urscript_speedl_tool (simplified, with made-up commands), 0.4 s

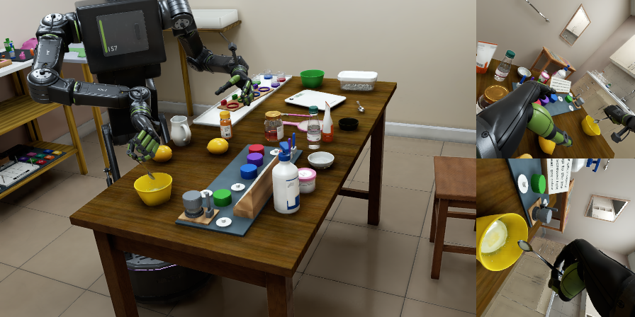R -347 607 1244, -47 53 -70, 83 1 -55, 0, tips 18 36 106, 19 54 108, 6 44 68, -10 41 60, -21 39 55. L -74 571 1641, -57 26 -78, -81 -1 59, 96, tips 15 10 124, 21 -103 125, 4 -104 125, -12 -104 122, -28 -101 104. Base. Camera 1514, -4 45 89, 100 9 0

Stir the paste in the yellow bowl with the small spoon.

right: speedl(in_tool([0.076, -0.010, 0.053, 0.00, 0.00, 0.00]), a=5)
right: rq_move(255)
right: set_thumb([0.000, 0.000, 0.000])
right: set_index([0.000, 0.000, 0.000])
right: set_middle([0.000, 0.000, 0.000])
right: set_ring([0.000, 0.000, 0.000])
right: set_little([0.000, 0.000, 0.000])
left: speedl(in_tool([0.000, 0.000, 0.000, 0.00, 0.00, 0.00]), a=5)
left: rq_move(0)
left: set_thumb([0.000, 0.000, 0.000])
left: set_index([0.000, 0.000, 0.000])
left: set_middle([0.000, 0.000, 0.000])
left: set_ring([0.000, 0.000, 0.000])
left: set_little([0.000, 0.000, 0.000])
set_base([0.000, 0.000, 0.000])
